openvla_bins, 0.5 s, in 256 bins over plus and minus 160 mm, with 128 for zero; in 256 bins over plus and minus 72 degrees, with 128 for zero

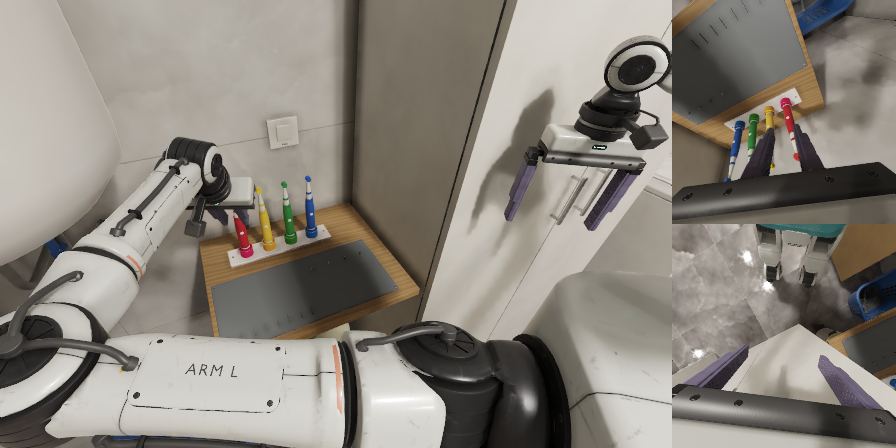R 397 -12 577, 0 77 64, -98 -13 16, 128. L -227 -12 699, -8 31 95, -100 1 -9, 34. Base. Camera 631, 0 -77 -64

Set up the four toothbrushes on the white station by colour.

128 128 128 128 128 128 255 145 126 97 128 128 128 68 128 128 128
